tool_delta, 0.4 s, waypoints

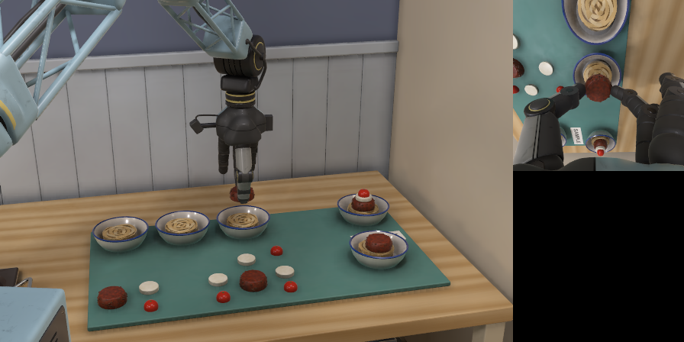R -36 565 1308, 0 100 0, -12 0 99, 40, tips 0 -33 176, 30 106 171, 0 30 178, -30 106 171. Base. Camera 665, 0 38 93, 100 1 0

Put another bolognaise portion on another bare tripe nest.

R495498534500500500485t500504499i500500500m500494499r500500500 B500500500
